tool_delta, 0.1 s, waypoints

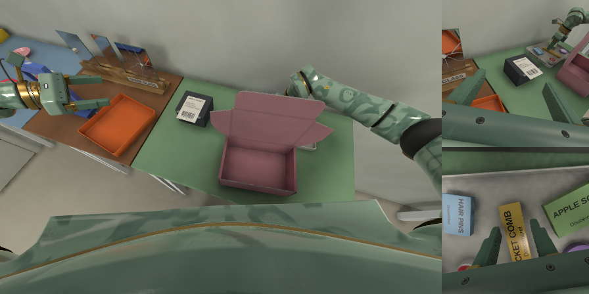R 244 539 407, 1 98 20, 100 0 -7, 46. L -349 350 351, 82 35 46, 49 0 -87, 90. Base. Camera 576, 0 90 43, 100 0 0

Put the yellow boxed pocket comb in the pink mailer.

R499500513500501500499 L500501499 B500500501
